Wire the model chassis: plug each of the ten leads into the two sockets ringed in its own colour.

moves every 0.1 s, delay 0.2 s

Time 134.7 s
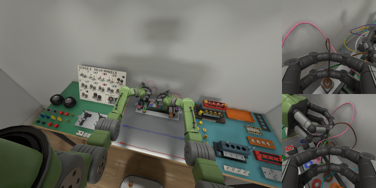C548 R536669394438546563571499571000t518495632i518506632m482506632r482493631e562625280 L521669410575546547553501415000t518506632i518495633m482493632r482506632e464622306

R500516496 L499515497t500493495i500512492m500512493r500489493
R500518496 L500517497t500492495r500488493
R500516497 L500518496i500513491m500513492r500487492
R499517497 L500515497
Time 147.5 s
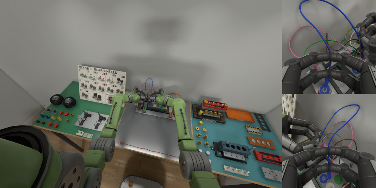C548 R525662392446547569579500562000t518493631i518506632m482507631r482493631e555627271 L509669399568547556563500422000t519506631i518495632m482494632r482507632e460632287

L498501498
L495500497t499496498i500508495m500507496r500493496
L492500496
L491501496
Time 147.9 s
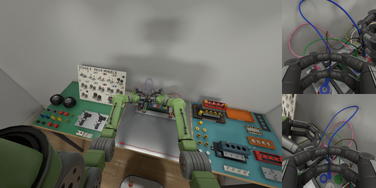C548 R525662392446547569579500562000t518493631i518506632m482507631r482493631e555627271 L508670398568547556563500423000t519506631i518495632m482494632r482507632e459632287

L490503496
L492505496
L494508496i500509494
L497511496t500495497i500510494m500508495r500491495
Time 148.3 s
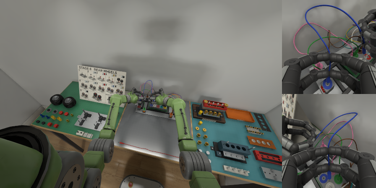C548 R525662392446547569579500562000t518493631i518506632m482507631r482493631e555627271 L504669398568547556563500423000t518506631i518495632m482494632r482507632e458632286

L499514497i500511493m500509494
L500516496t500494496i500512493m500510494r500490494
L500517496i500512492m500511494r500489494
L500514497t500493495i500513491m500512493r500488493
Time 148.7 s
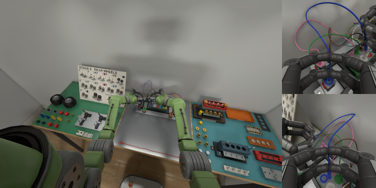C548 R525661392446547570579500562000t518493631i518506632m482507631r482493631e555627272 L504671398568547556563500423000t518506631i518495632m482494631r482507631e458633286

L500515496i500514491
Lt501492495m500513493r500487493
L500515496i500515490m500514492r500486492
Lt500493496i500512492m500511494r500489494
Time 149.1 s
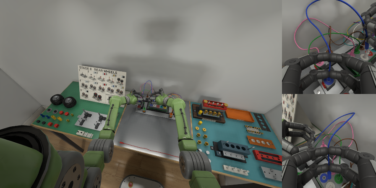C548 R525662392446547570579500562000t518493631i518506632m482507631r482493631e555627272 L503672399568546557564501423000t518506631i518495632m482494630r482507630e458633287

Lt500496498i500508495m500507497r500493497
hold
hold
L500510496t500498498i500505496m500504498r500495498
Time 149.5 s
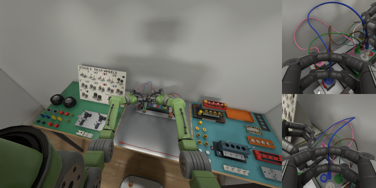C548 R525661392446547570579500562000t518493631i518506632m482507631r482493631e555627272 L503672399568547556564501423000t519506631i518495632m482494630r482508630e458633287

L500504496t500504499i500498498m500498500r500501500
L500501496t500507499i500492498m500493500r500506500
L500498497t500507501i500492499m500493501r500507501
R496499498 L500494498t500505501m500493501r500506501
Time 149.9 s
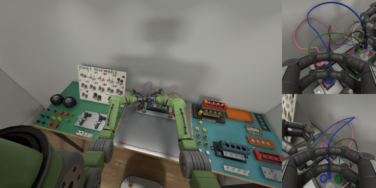C548 R525662392446547569579500562000t518493631i518506632m482507631r482493631e555627271 L503672397568548556563500423001t519509630i518493631m482491630r482509630e458633285

R492501497 L500493497m500497500
R490505498 L497491495m500499500r500501500
R489509499 L494484494i500499500
R491510500 L492475493
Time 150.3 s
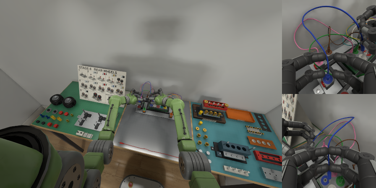C548 R522663392446547570579500562000t518493631i518506632m482507631r482493631e554627271 L503670396568547556563500423011t519514631i518487631m482485631r482514631e458633284

R495507500 L490467491
L490464491
R500500498 L492465492
L494473493
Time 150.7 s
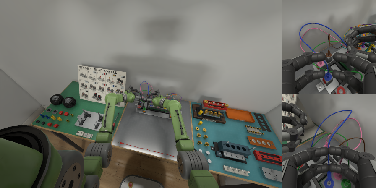C548 R519666392446547569579500562000t518493631i518506632m482507631r482493631e554628271 L499657393568547556563500423012t519514631i518486631m482486631r482514631e457631280

L496483495
L498491498
L500497499
hold
